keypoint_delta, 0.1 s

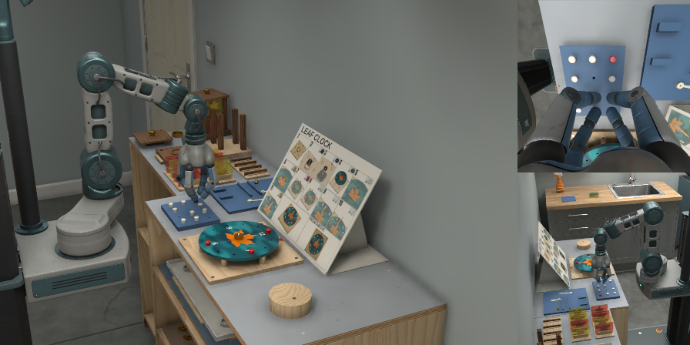R -182 803 1823, 0 100 -1, 94 0 -35, 20, tips 0 -20 158, 20 0 157, 0 20 157, -20 0 158. Base. Camera 871, 0 38 93, 100 0 0

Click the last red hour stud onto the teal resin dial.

R492506548503500501494500504t500500500i500500500m500500500r500500500 B500500500
